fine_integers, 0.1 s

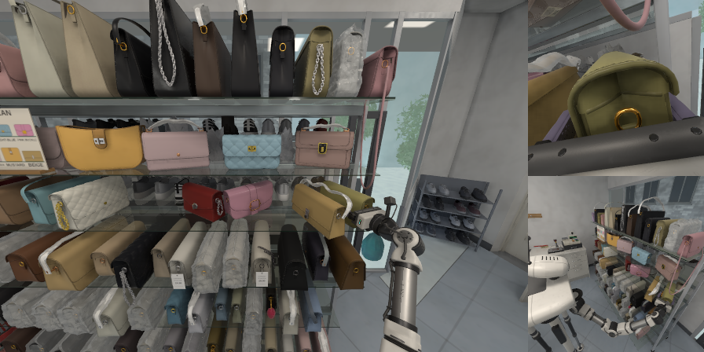R 900 -340 1181, 94 33 7, 33 -94 -1, 93. Base. Head 0 17. Camera 263 0 1496, 96 0 -29, 0 -100 0
90023,-33980,118143,-19642,-3294,-20965,9338,0,0,0,-5,2992

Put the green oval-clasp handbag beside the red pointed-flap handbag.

90027,-33981,118142,-19656,-3275,-20971,5338,-7,-5,-1,3,2992
